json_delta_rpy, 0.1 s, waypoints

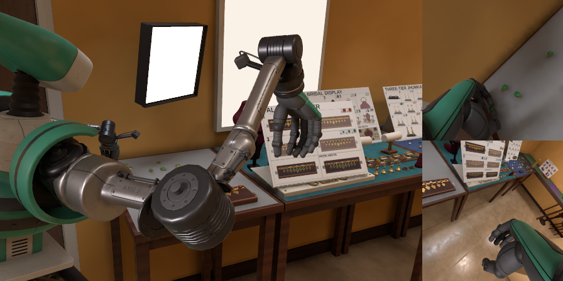R 419 -442 338, -19 0 -98, 98 0 -19, 36, tips 15 21 124, 21 72 125, 4 72 125, -12 73 122, -27 75 109. L 506 422 17, 4 6 -100, -52 -85 -7, 2, tips 18 -34 106, 18 -57 108, 7 -44 69, -10 -40 60, -21 -39 55. Base. Camera -219 -862 600, 67 67 -31, 71 -70 2

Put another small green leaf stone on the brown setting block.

{"right": {"position": {"x": 0.2, "y": -0.2, "z": -0.3}, "rotation": {"roll": -0.1, "pitch": -0.3, "yaw": 0.0}, "grip": 0.39, "thumb": {"thumb_x": -0.1, "thumb_y": -0.4, "thumb_z": -0.1}, "index": {"index_x": -0.2, "index_y": 0.6, "index_z": -0.3}, "little": {"little_x": -1.0, "little_y": 0.1, "little_z": 0.0}}, "left": {"position": {"x": -5.0, "y": -45.7, "z": 1.7}, "rotation": {"roll": 0.0, "pitch": 0.0, "yaw": -6.0}, "grip": 0.00, "thumb": {"thumb_x": -0.8, "thumb_y": -2.0, "thumb_z": -1.1}, "index": {"index_x": 0.2, "index_y": 4.0, "index_z": -2.1}, "middle": {"middle_x": 0.0, "middle_y": 0.0, "middle_z": -2.2}, "ring": {"ring_x": 0.0, "ring_y": -1.1, "ring_z": -1.4}, "little": {"little_x": 0.2, "little_y": -1.3, "little_z": -1.5}}, "base": {"forward": 0.2, "left": 0.3, "turn_left": -0.1}}
